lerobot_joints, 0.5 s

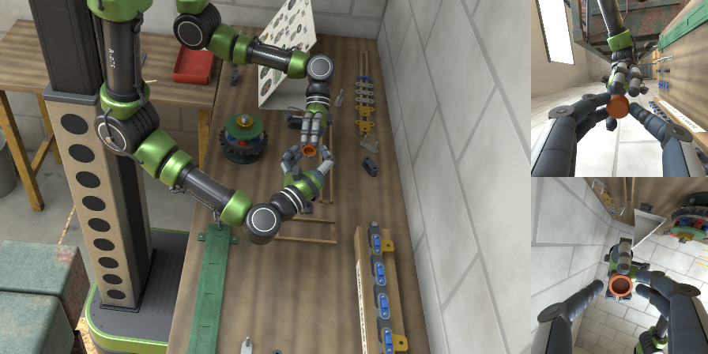R joints 22 -13 89 109 -73 139, 420 -106 1075, 11 99 -5, -91 8 -42, 43, tips 0 -31 146, 12 30 146, -12 29 147. L joints -14 -2 91 53 -77 -94, 421 -89 1072, -11 -99 5, 17 -7 -98, 23, tips 0 20 145, 12 -20 146, -12 -20 146. Torso joints 808. Base. Camera 335 -988 1894, -1 69 -72, 99 9 8
{"right_j1.pos": 22.2, "right_j2.pos": -13.3, "right_j3.pos": 89.2, "right_j4.pos": 108.6, "right_j5.pos": -73.5, "right_j6.pos": 139.5, "right_grip.pos": 34, "right_thumb_x.pos": 0.0, "right_thumb_y.pos": -30.9, "right_thumb_z.pos": 145.7, "right_index_x.pos": 11.5, "right_index_y.pos": 29.6, "right_index_z.pos": 146.3, "right_middle_x.pos": -11.5, "right_middle_y.pos": 29.5, "right_middle_z.pos": 146.6, "left_j1.pos": -13.5, "left_j2.pos": -2.3, "left_j3.pos": 91.2, "left_j4.pos": 52.8, "left_j5.pos": -77.0, "left_j6.pos": -94.5, "left_grip.pos": 18, "left_thumb_x.pos": 0.0, "left_thumb_y.pos": 20.1, "left_thumb_z.pos": 144.8, "left_index_x.pos": 11.5, "left_index_y.pos": -20.0, "left_index_z.pos": 146.4, "left_middle_x.pos": -11.5, "left_middle_y.pos": -20.2, "left_middle_z.pos": 146.2, "t1.pos": 808.0, "forward.pos": 0.0, "left.pos": 0.0, "turn_left.pos": 0.0}

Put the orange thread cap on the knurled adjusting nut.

{"right_j1.pos": 29.7, "right_j2.pos": -11.7, "right_j3.pos": 88.2, "right_j4.pos": 106.2, "right_j5.pos": -80.2, "right_j6.pos": 142.4, "right_grip.pos": 35, "right_thumb_x.pos": 0.0, "right_thumb_y.pos": -31.0, "right_thumb_z.pos": 145.6, "right_index_x.pos": 11.5, "right_index_y.pos": 29.7, "right_index_z.pos": 146.3, "right_middle_x.pos": -11.5, "right_middle_y.pos": 29.6, "right_middle_z.pos": 146.5, "left_j1.pos": -13.5, "left_j2.pos": -2.3, "left_j3.pos": 91.2, "left_j4.pos": 52.8, "left_j5.pos": -77.0, "left_j6.pos": -94.5, "left_grip.pos": 5, "left_thumb_x.pos": 0.0, "left_thumb_y.pos": -5.6, "left_thumb_z.pos": 132.6, "left_index_x.pos": 11.5, "left_index_y.pos": 1.7, "left_index_z.pos": 137.8, "left_middle_x.pos": -11.5, "left_middle_y.pos": 1.0, "left_middle_z.pos": 138.1, "t1.pos": 808.0, "forward.pos": 0.1, "left.pos": 0.0, "turn_left.pos": 0.0}
